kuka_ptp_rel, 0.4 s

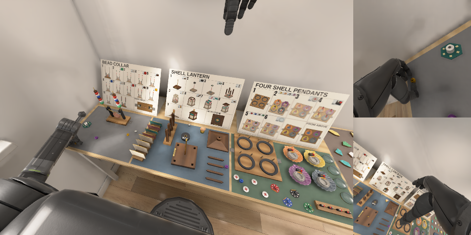R joints 128 14 -78 83 -91 102 -112, 436 0 579, 0 0 -100, 100 0 0, 96, tips 15 -12 123, 21 106 124, 4 106 125, -13 107 122, -28 104 102. L joints -11 47 17 84 11 -82 85, 273 669 1, 0 -1 -100, 13 -99 1, 12, tips 17 -28 106, 17 -66 108, 6 -44 74, -10 -40 66, -22 -39 60. Torso joints 349. Base. Head 15 49. Camera 70 23 657, 63 17 -76, 25 -97 0

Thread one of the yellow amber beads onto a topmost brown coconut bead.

R: PTP_REL {A1 0.02, A2 -0.14, A3 -0.02, A4 -0.14, A5 -0.01, A6 0.00, A7 -0.02}
L: PTP_REL {A1 0.48, A2 -0.32, A3 -0.53, A4 -1.14, A5 -0.39, A6 0.96, A7 0.11}
L: GRIP(11.3)
